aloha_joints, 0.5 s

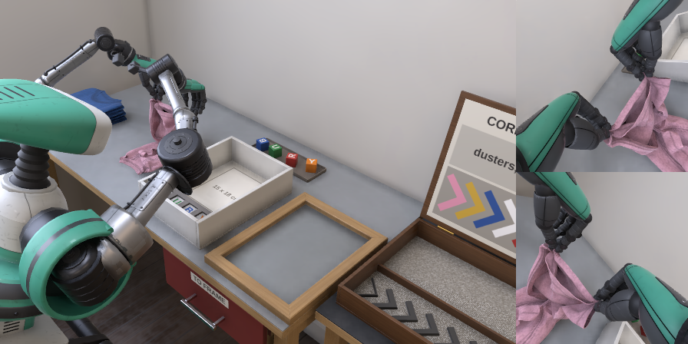R joints 130 -5 -89 60 -104 67 -132, 645 184 151, 10 5 -99, 92 39 11, 0, tips 13 41 125, 22 51 126, 2 49 126, -13 47 121, -28 49 109. L joints 99 63 -49 90 85 -77 -1, 643 319 154, 11 -5 -99, -90 42 -12, 0, tips 14 -42 124, 21 -52 126, 5 -51 124, -12 -47 122, -27 -49 110. Torso joints 88. Base. Camera -164 -936 873, 58 59 -56, 72 -69 2
[1.733, 1.101, -0.851, 1.568, 1.489, -1.347, -0.024, 0.00, 0.014, -0.042, 0.124, 0.021, -0.052, 0.126, 0.005, -0.051, 0.124, -0.012, -0.047, 0.122, -0.027, -0.049, 0.110, 2.265, -0.087, -1.555, 1.053, -1.810, 1.174, -2.303, 0.00, 0.013, 0.041, 0.125, 0.022, 0.051, 0.126, 0.002, 0.049, 0.126, -0.013, 0.047, 0.121, -0.028, 0.049, 0.109, 0.088, 0.000, 0.000, 0.000]

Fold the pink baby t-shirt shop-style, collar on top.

[1.721, 1.084, -0.845, 1.538, 1.497, -1.315, -0.079, 0.00, 0.020, -0.081, 0.102, 0.018, -0.027, 0.114, 0.005, -0.042, 0.120, -0.012, -0.048, 0.122, -0.027, -0.049, 0.110, 2.269, -0.091, -1.575, 1.061, -1.844, 1.170, -2.234, 0.00, 0.020, 0.082, 0.101, 0.018, 0.027, 0.114, 0.006, 0.037, 0.120, -0.013, 0.047, 0.121, -0.028, 0.049, 0.109, 0.088, 0.000, 0.000, 0.000]
